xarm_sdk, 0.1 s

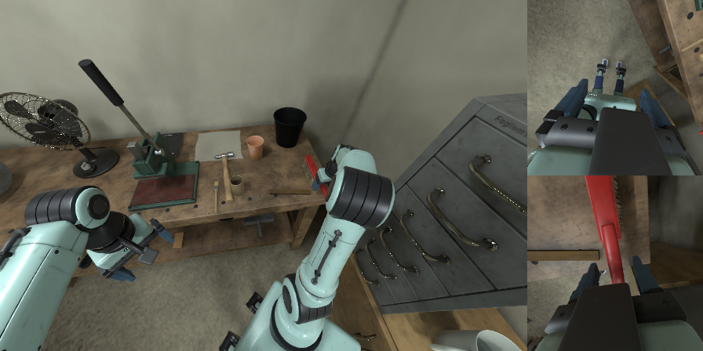R 60 -582 65, 13 -12 -98, -70 -71 0, 62. L 297 -1 233, 0 0 -100, 0 -100 0, 94. Camera 1 -63 684, 38 -52 -77, -81 -59 0
right.set_servo_cartesian([60.3, -581.8, 64.8, -180.0, -10.2, -44.7])
right.set_gripper_position(561)
left.set_servo_cartesian([297.3, -1.1, 233.0, 180.0, 0.0, 0.0])
left.set_gripper_position(850)

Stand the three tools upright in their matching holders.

right.set_servo_cartesian([60.9, -583.2, 43.8, -180.1, -10.3, -44.7])
left.set_servo_cartesian([297.3, -0.9, 233.0, 180.0, 0.0, 0.0])
